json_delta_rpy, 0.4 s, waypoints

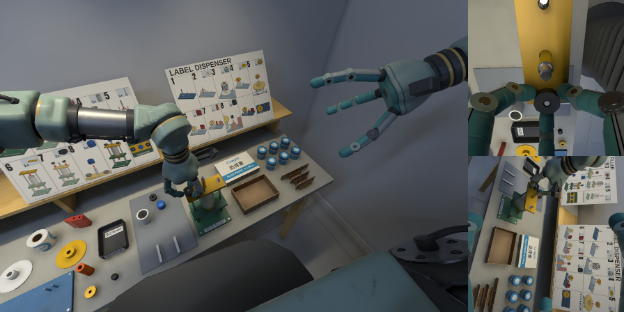R 338 -329 1272, 38 71 -60, 90 -15 40, 142, tips 0 -82 147, 71 41 147, -71 41 147. L 432 -5 1022, 0 0 -100, -80 -60 0, 29, tips 0 23 146, 18 -11 146, -20 -11 146. Base. Camera 100 -30 1499, 64 -23 -73, -34 -94 0

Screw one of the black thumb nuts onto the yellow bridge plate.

{"right": {"position": {"x": -0.1, "y": 0.0, "z": 0.0}, "rotation": {"roll": 0.0, "pitch": -0.1, "yaw": 0.0}}, "left": {"position": {"x": 0.1, "y": -0.2, "z": -0.6}, "rotation": {"roll": 0.1, "pitch": 0.1, "yaw": 42.2}, "grip": 0.19, "thumb": {"thumb_x": 0.0, "thumb_y": -4.0, "thumb_z": 1.0}, "index": {"index_x": 1.4, "index_y": -0.2, "index_z": 1.0}, "middle": {"middle_x": -0.3, "middle_y": -1.2, "middle_z": 1.1}}, "base": {"forward": 0.1, "left": -0.2, "turn_left": 0.0}}
